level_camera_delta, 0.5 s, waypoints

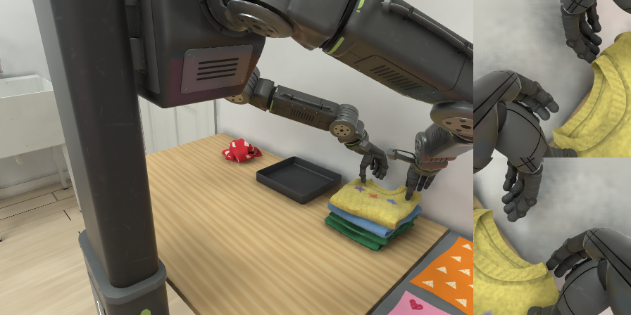R 449 453 766, -6 100 7, 49 -3 87, 43, tips 12 12 104, 18 67 105, 4 67 105, -11 67 102, -23 68 92. L 381 453 845, 5 100 -7, -93 3 -36, 43, tips 13 -12 104, 18 -67 105, 3 -67 105, -11 -67 102, -23 -69 92. Base. Camera 1311, 0 42 91, 100 1 0

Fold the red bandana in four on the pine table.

R498463499500500500499t500499500i500500500m500500500r500500500l500500500 L497463500500500500501t500501500i500499500m500500500r500500500l500500500 B500500500
